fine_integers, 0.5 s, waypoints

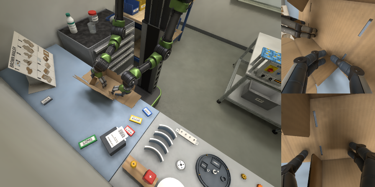R 524 -109 868, 10 2 -100, -6 100 1, 101, tips 0 -60 145, 12 59 146, -12 57 147. L 524 72 887, 28 -65 -70, -29 64 -71, 10, tips 0 14 145, 12 -13 146, -12 -13 146. Base. Camera 895 521 1711, -49 -29 -82, -59 80 7
52430,-10911,86844,-883,30427,246,10084,0,-5974,14497,1151,5916,14557,-1151,5725,14658,52420,7221,88732,-5712,27039,-11318,964,0,1415,14548,1152,-1258,14628,-1151,-1261,14632,0,0,0

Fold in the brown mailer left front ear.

52353,-10995,85898,-870,30405,310,9875,0,-5853,14569,1152,5735,14662,-1151,5703,14645,52085,15008,89178,-2185,28461,-11750,991,0,1357,14599,1152,-1299,14689,-1151,-1260,14629,6,-10,-5
